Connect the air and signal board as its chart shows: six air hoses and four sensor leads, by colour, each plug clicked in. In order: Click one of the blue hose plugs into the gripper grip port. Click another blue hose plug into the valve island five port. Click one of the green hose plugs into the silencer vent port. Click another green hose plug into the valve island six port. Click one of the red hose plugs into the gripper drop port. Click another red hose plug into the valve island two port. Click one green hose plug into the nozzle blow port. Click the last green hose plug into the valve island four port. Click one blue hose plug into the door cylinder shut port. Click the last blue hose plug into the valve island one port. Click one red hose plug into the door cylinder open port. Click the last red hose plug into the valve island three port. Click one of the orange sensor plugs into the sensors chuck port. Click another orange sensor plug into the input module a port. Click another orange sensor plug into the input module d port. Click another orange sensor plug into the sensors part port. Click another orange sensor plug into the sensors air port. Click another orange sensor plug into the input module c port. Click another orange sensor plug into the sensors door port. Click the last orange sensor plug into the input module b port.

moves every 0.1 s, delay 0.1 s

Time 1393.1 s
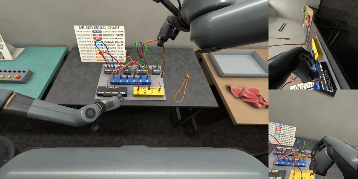C557 R521563345469594513538500593000t517535608i524550609m506545564r486542556e595487260 L468645327488573567403505476024t517474623i525433625m506432624r486432621e383553286 E500557

R453508492500502501500e477501536 L501502498500501500500
R456509491500502501500e477505536 L502507492500503500500
R461511490e473502530 L502508490500503500500
R466513491500501501500e470498522 L501505494500502500500
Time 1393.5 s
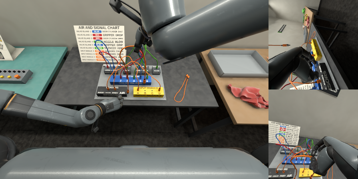C557 R501567341469594514541500591000t517535608i524550609m506545564r486542556e583486275 L468647324489573567402505479024t517474623i525433625m506432624r486432621e383554286 E500557

R471516492e469498517 L501501498
R476517494500501500500
R479516496500501500500
R481515499
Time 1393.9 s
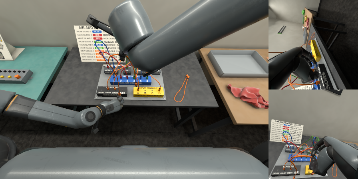C557 R489574339469594515543500590000t517535608i524550609m506545564r486542556e570485283 L469648323490573568402505480024t517474623i525433625m506432624r486432621e383555286 E500557

R485514502
R491513505
R496512508
R500513510500501501500
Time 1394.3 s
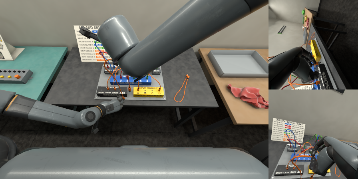C557 R483580340469594515543500590000t517535608i524550609m506545564r486542556e562487289 L469648323490573567402505480024t517474623i525433625m506432624r486432621e383555286 E500557

R501512512e493506507
R500509515500500500500
R500505516
R500503516
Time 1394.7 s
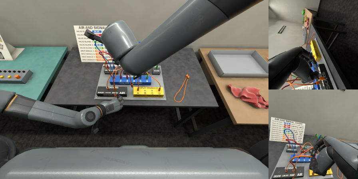C557 R483585346469594515544500590000t517535608i524550609m506545564r486542556e559490293 L469648323490573567402505480024t517474623i525433625m506432624r486432621e383555286 E500557

R501501516
R501500514
R501500512 L500499505
R500500511 L500497515
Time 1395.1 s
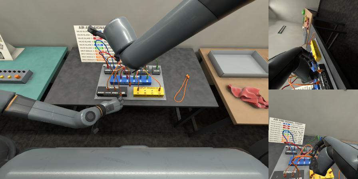C557 R483586352469594515544500590000t517535608i524550609m506545564r486542556e559492295 L469648324490573567402505480024t517474623i525433625m506432624r486432621e383555286 E500557

R500500510 L500496523
R500500508 L501496526
R501500505e497499500 L501496523
R501500502 L501496518
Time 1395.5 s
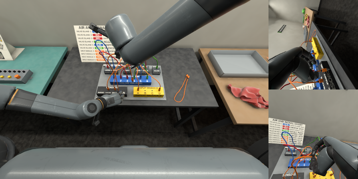C557 R483586356469594515544500590000t517535608i524550609m506545564r486542556e559494296 L469646333490573567402505480024t517474623i525433625m506432624r486432621e384554288 E500557

L500497512
L500499505
hold
hold
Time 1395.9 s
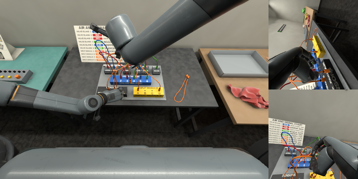C557 R483586357469594515544500590000t517535608i524550609m506545564r486542556e558493296 L469646338490573567402505480024t517474623i525433625m506432624r486432621e385553289 E500557

hold
hold
hold
hold
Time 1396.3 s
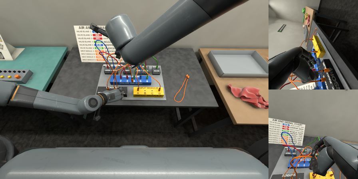C557 R483586357469594515544500590000t517535608i524550609m506545564r486542556e558493296 L469646338490573568402505480024t517474623i525433625m506432624r486432621e385553289 E500557

hold
hold
hold
hold
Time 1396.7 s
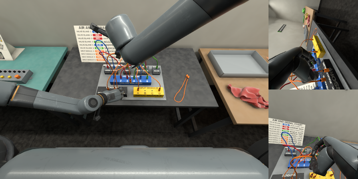C557 R483586357469594515544500590000t517535608i524550609m506545564r486542556e558493296 L469646338490573568402505480024t517474623i525433625m506432624r486432621e385553289 E500557

hold
hold
hold
hold
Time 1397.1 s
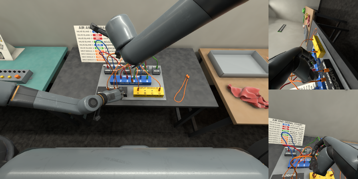C557 R483586357469594515544500590000t517535608i524550609m506545564r486542556e558493296 L469646338490573568402505480024t517474623i525433625m506432624r486432621e385553289 E500557

hold
hold
hold
hold
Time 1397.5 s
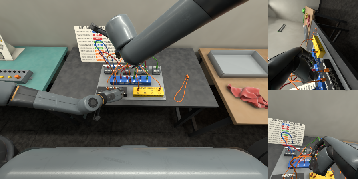C557 R483586357469594515544500590000t517535608i524550609m506545564r486542556e558493296 L469646338490573568402505480024t517474623i525433625m506432624r486432621e385553289 E500557

hold
hold
hold
hold
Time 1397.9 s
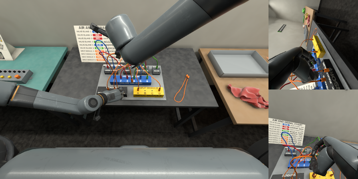C557 R483586357469594515544500590000t517535608i524550609m506545564r486542556e558493296 L469646338490573568402505480024t517474623i525433625m506432624r486432621e385553289 E500557

hold
hold
hold
hold
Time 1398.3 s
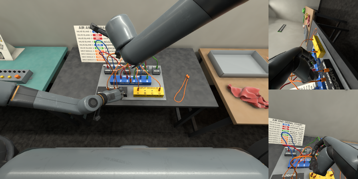C557 R483586357469594515544500590000t517535608i524550609m506545564r486542556e558493296 L469646338490573568402505480024t517474623i525433625m506432624r486432621e385553289 E500557

hold
hold
hold
hold
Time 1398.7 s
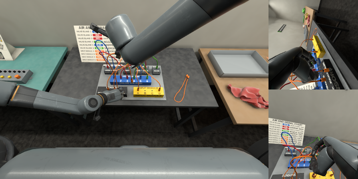C557 R483586357469594515544500590000t517535608i524550609m506545564r486542556e558493296 L469646338490573568402505480024t517474623i525433625m506432624r486432621e385553289 E500557

hold
hold
hold
hold
